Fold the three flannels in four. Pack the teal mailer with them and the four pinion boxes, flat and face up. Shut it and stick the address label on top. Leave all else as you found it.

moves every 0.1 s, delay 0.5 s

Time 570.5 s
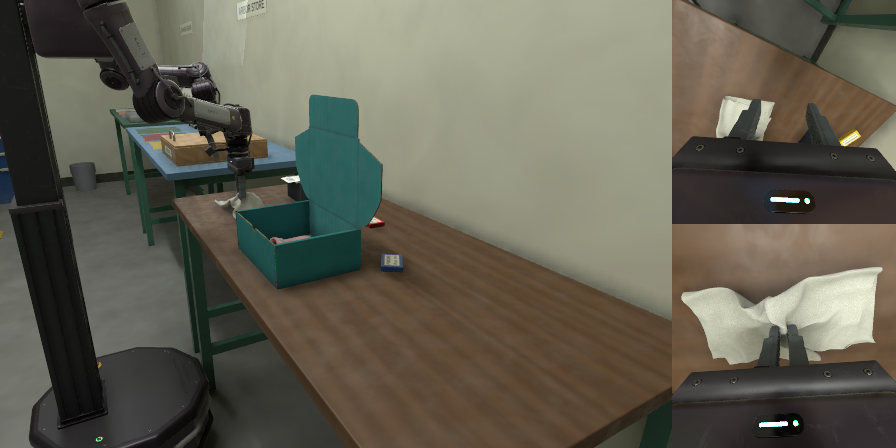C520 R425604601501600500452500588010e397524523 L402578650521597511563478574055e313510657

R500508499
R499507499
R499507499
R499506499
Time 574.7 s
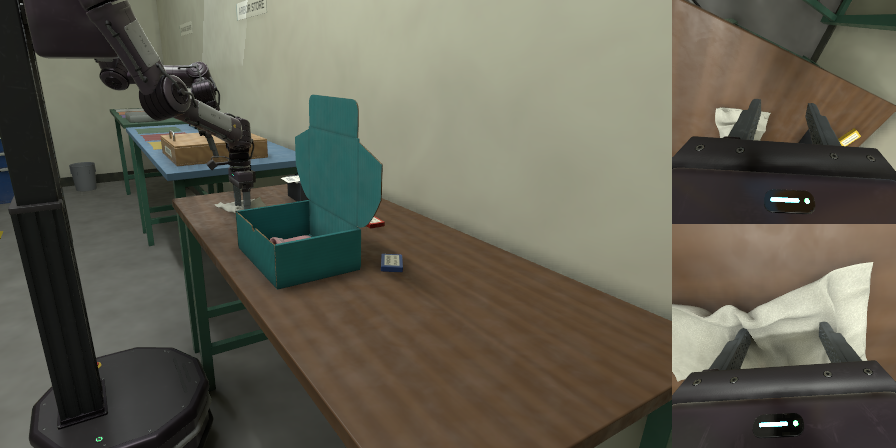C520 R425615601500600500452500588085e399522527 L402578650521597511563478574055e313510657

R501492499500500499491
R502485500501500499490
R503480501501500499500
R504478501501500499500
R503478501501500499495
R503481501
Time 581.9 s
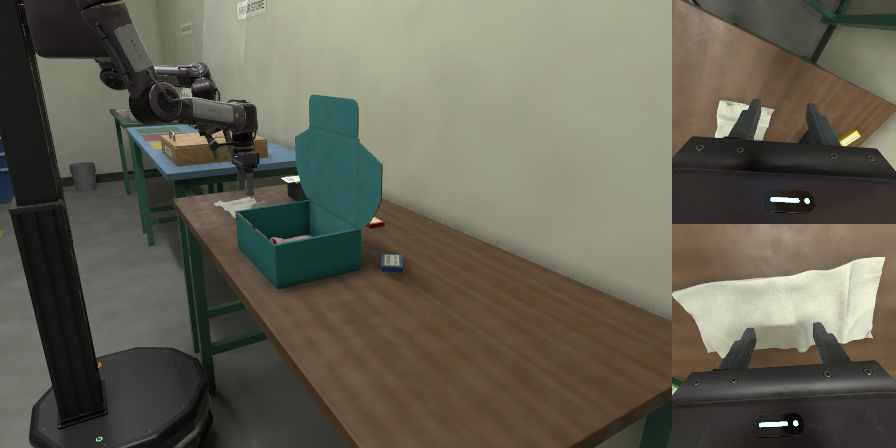C520 R430600596500600499451500587070e395525521 L402578650521597511563478574055e313510657

R499511499
R500509499
R500507499
R499506499
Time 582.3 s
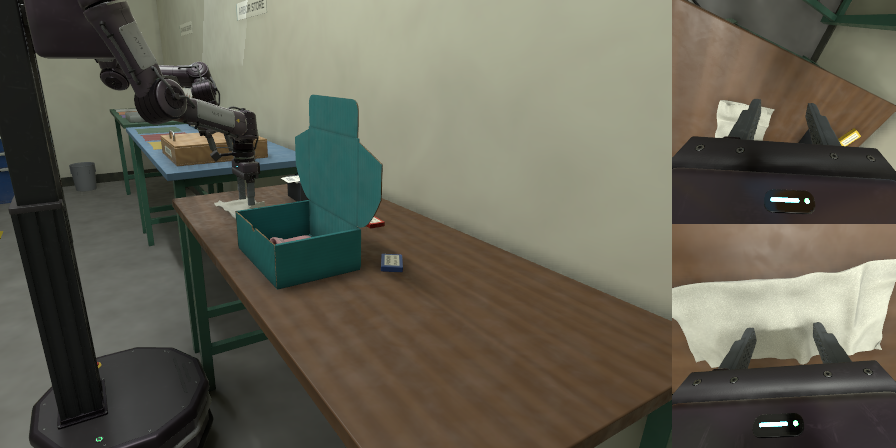C520 R430608596500600500449500586070e399524521 L402578649521597511563478574055e313510657

R499506499
R499504498
R499501498
hold
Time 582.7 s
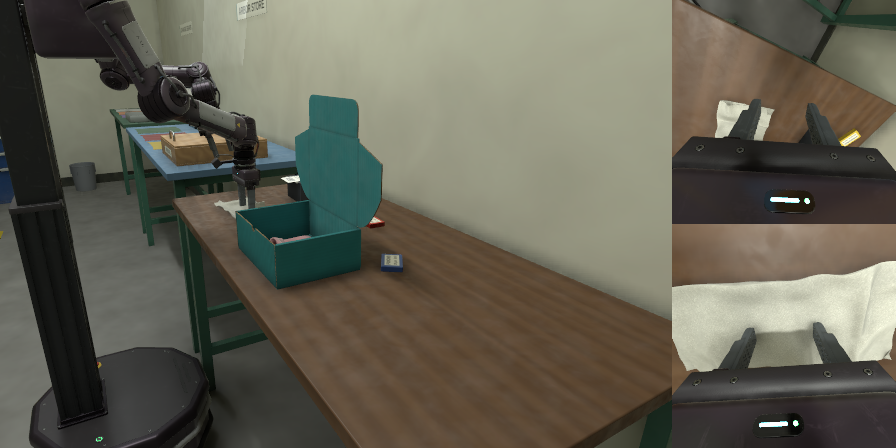C520 R430613596500600500448500585070e400523522 L402578650521597511563478574055e313510657

R500500499500500500494
Re505497503
R500499499500500500493
R500500498500500500504
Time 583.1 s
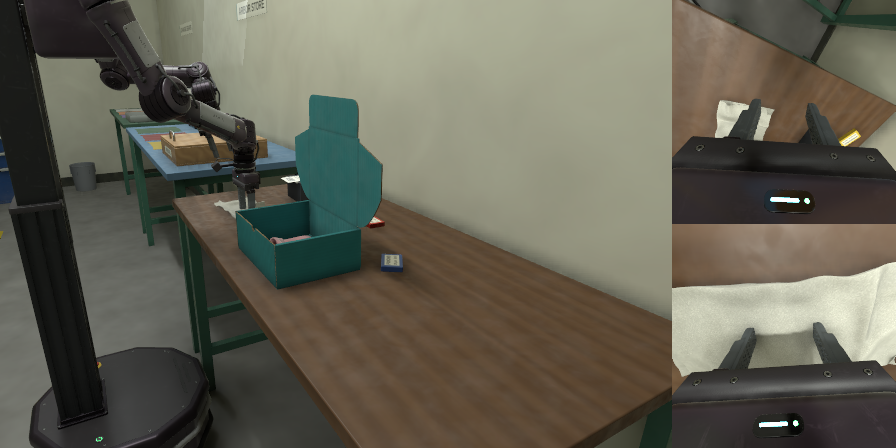C520 R430615596500600500448500585070e400523523 L402578650521597511563478574055e313510657

hold
hold
hold
R499500499500500500495
hold
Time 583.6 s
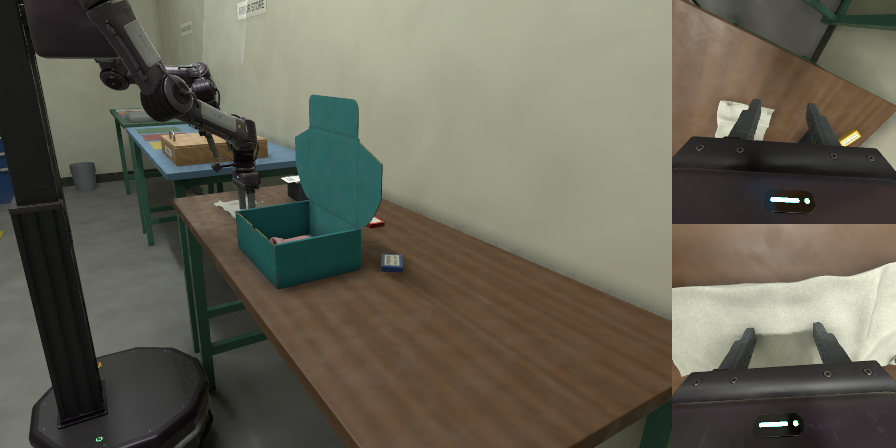C520 R430615596500600500448500585065e401522523 L402578650521597511563478574055e313510657

hold
hold
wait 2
R500499498501500500495
hold
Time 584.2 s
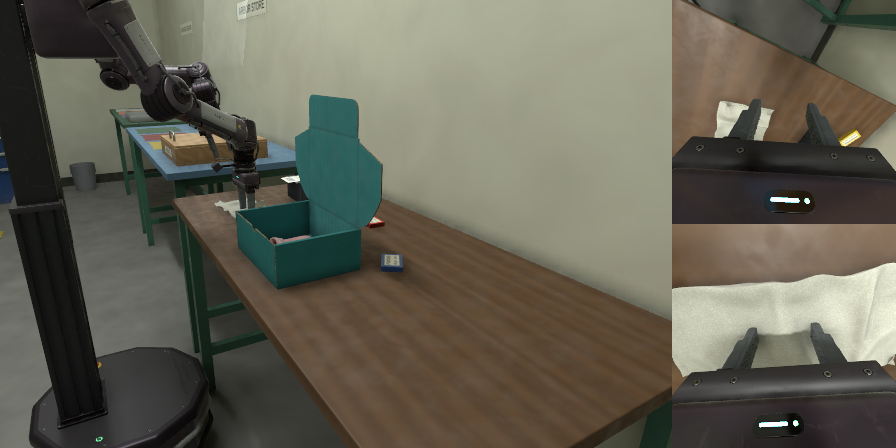C520 R430615596500600500448500585064e401522523 L402578650521597511563478574055e313510657

hold
hold
R499500499500500500494
hold
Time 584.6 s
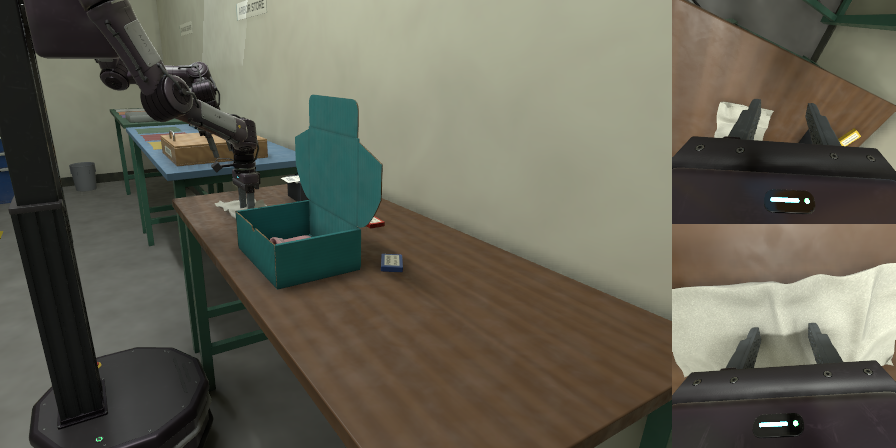C520 R430615596500600500448500585054e401522523 L402578650521597511563478574055e313510657

hold
hold
R500499499500500500495
hold
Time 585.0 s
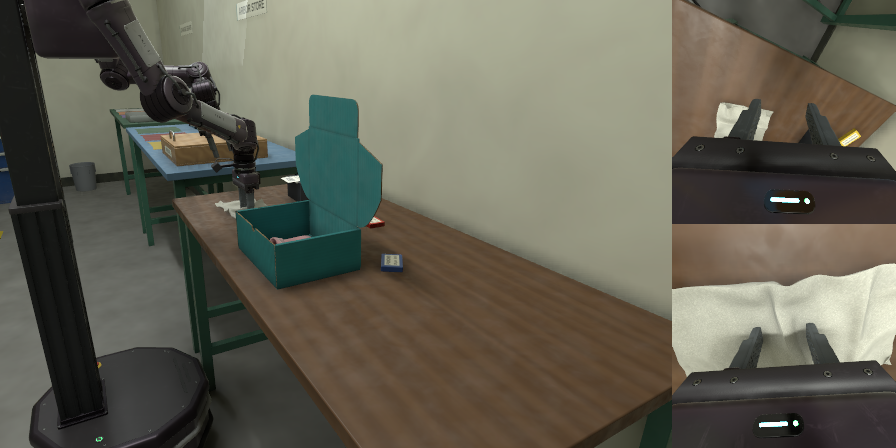C520 R430615596500600500448500585048e401522522 L402578650521597511563478574055e313510657

hold
hold
R500500499500500500495
hold
hold
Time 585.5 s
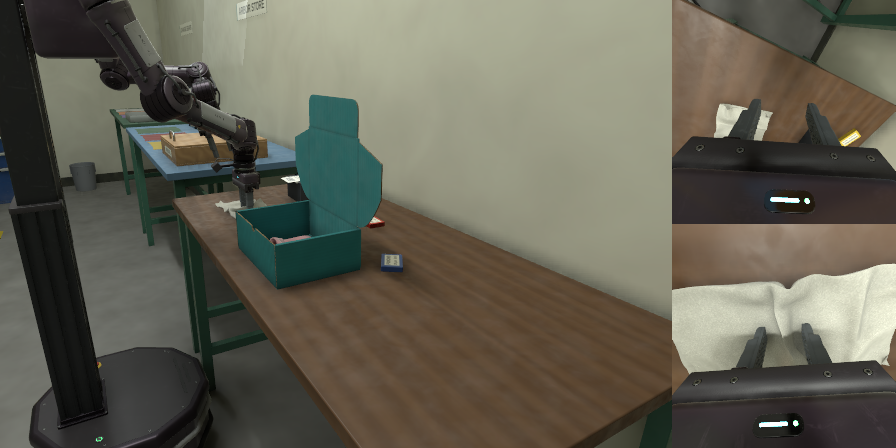C520 R430615596500600500448500585043e401522523 L402578650521597511563478574055e313510657

hold
R499500499500500500494
hold
hold
hold
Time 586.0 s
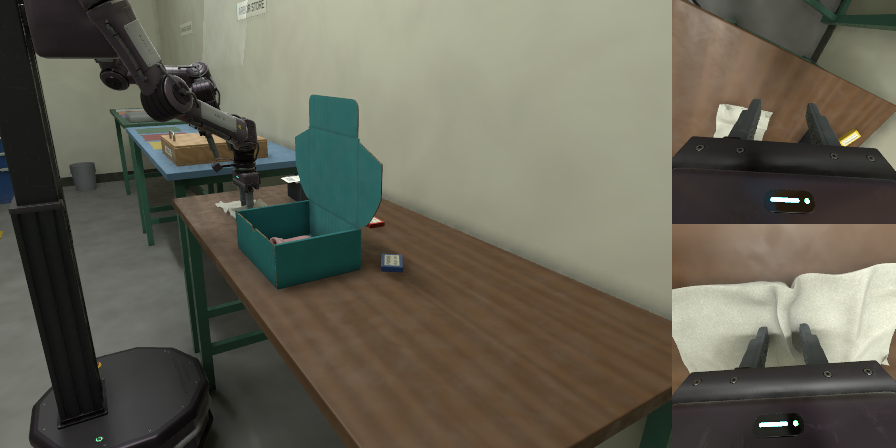C520 R430615596500600500448500585038e401522523 L402578650521597511563478574055e313510657

R499500498501500500495
hold
hold
hold
R500499499500500500494
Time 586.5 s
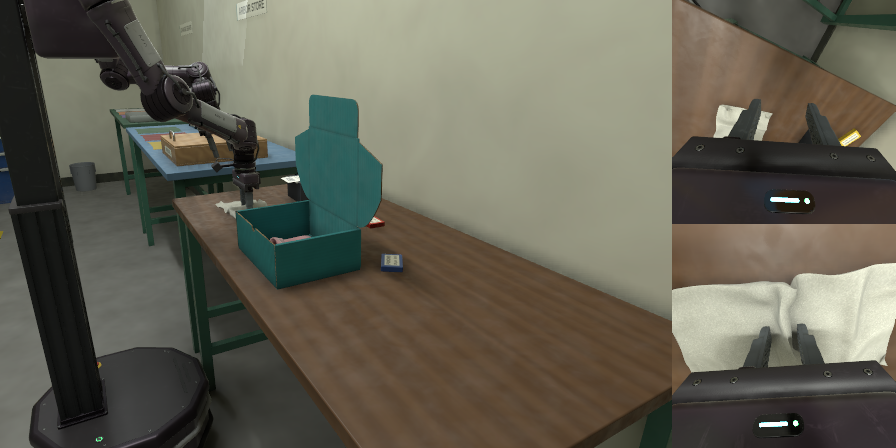C520 R430615596500600500448500585032e401522523 L402578650521597511563478574055e313510657

hold
hold
hold
R500500499500500500495
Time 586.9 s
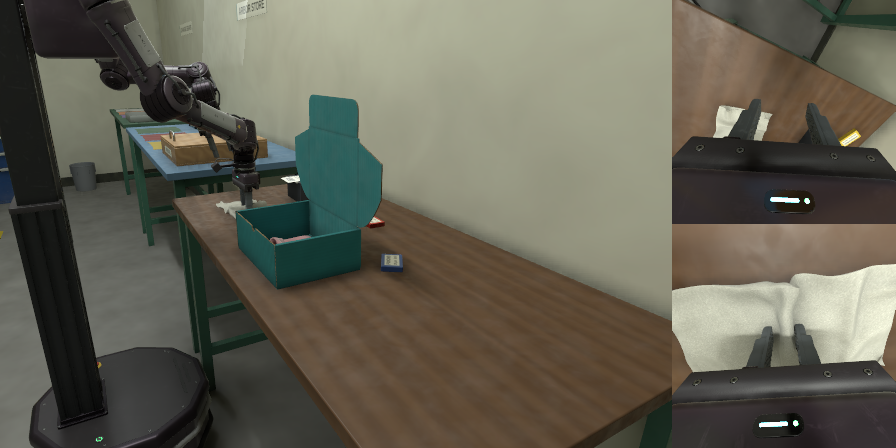C520 R430615596500600500448499585027e401522522 L402578650521597511563478574055e313510657

hold
hold
hold
R499500499500500500494
hold
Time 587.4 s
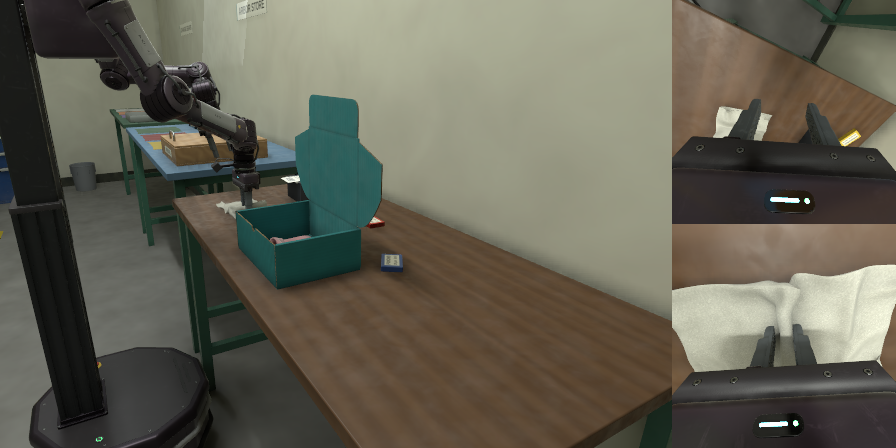C520 R430615596500600500448500585016e401522523 L402578650521597511563478574055e313510657

hold
hold
R500500498500500500496
hold
hold
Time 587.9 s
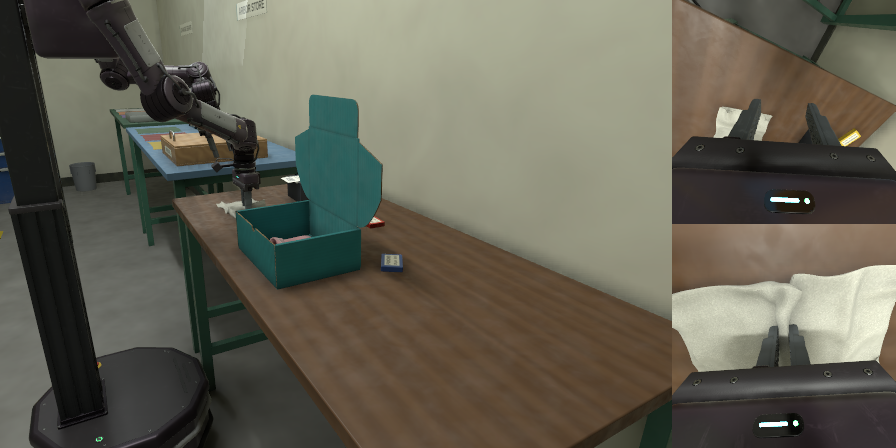C520 R430615596499600500448500585011e401522523 L402578650521597511563478574055e313510657

hold
R500500498500500500495
hold
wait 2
R499499499
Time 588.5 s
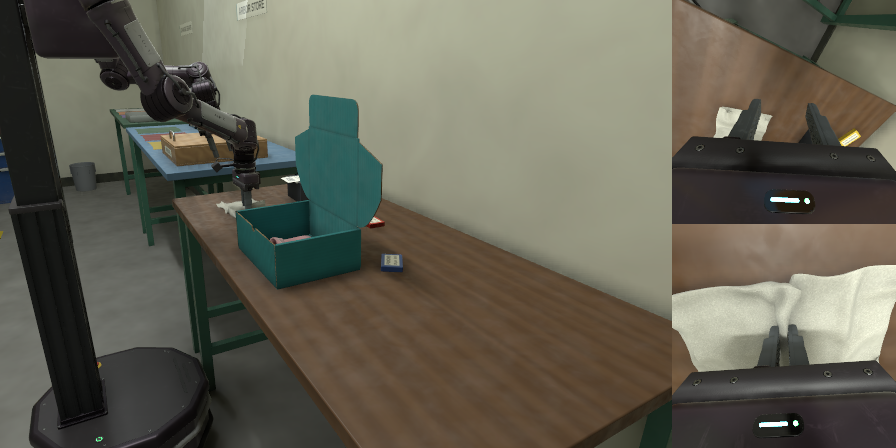C520 R430615596499600500448500585010e401522523 L402578650521597511563478574055e313510657

hold
R499498499
hold
R500497499
R500496499
hold
R499498499
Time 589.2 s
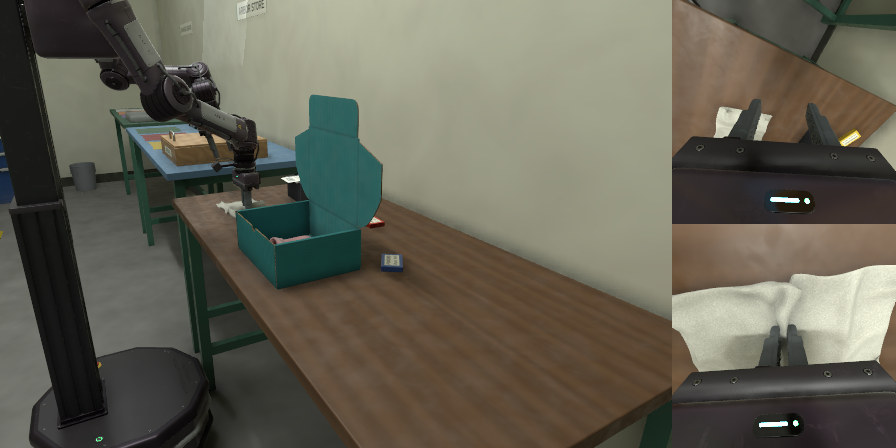C520 R430615596499600500448500585008e401522523 L402578650521597511563478574055e313510657

hold
hold
hold
R500496498
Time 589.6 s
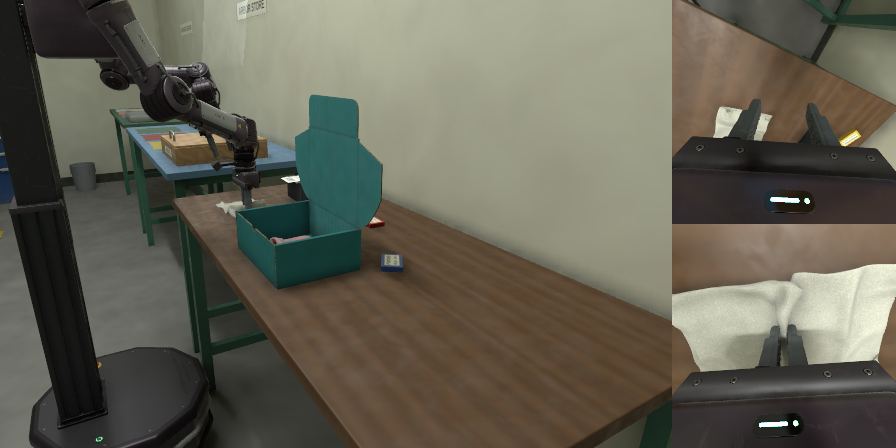C520 R430614596499600500448500585008e401522523 L402578650521597511563478574055e313510657

R500494498
R500493499
R499492499
R499490499
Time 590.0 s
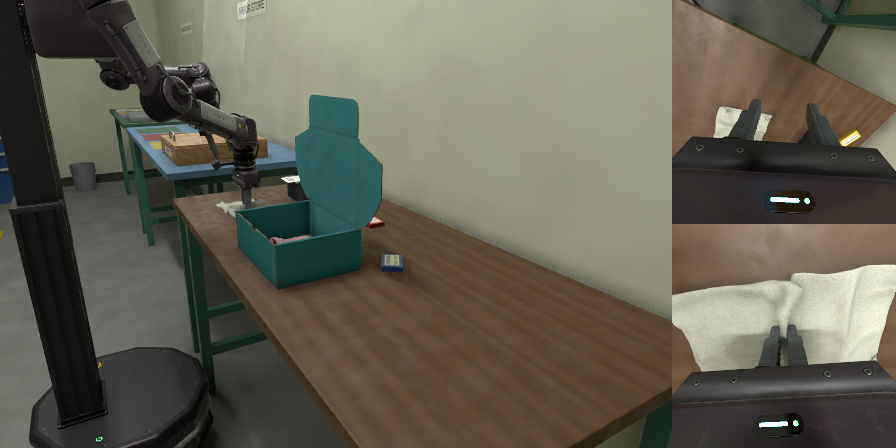C520 R430614596499600500448500585008e401522523 L402578650521597511563478574055e313510657

R500490498
R500490499
R499491499
R499492499
